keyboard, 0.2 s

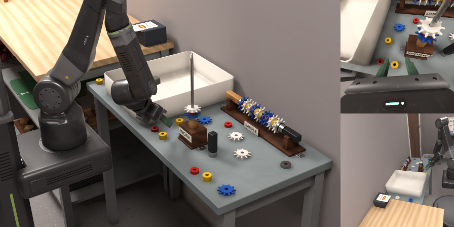R -55 903 1574, 47 75 47, 71 0 -71, 45. Base. Camera 979, -2 49 87, 100 4 0

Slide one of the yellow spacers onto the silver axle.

> a3 f21 w9 x4
